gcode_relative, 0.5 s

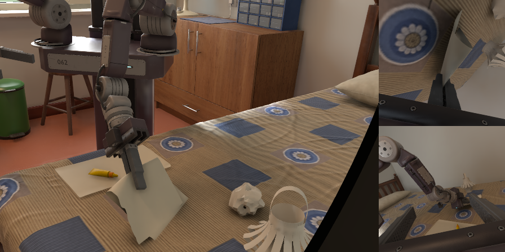R 437 -111 877, 16 99 -7, 98 -16 -11, 110. L 608 252 671, 66 42 -62, 21 69 70, 2. Camera 1282 425 1112, -92 -9 -39, -12 99 4

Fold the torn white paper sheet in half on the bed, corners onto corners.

T2 G91 G1 X-7.7 Y-24.2 Z-32.5 A0.1 B0.0 C0.1 S5.0
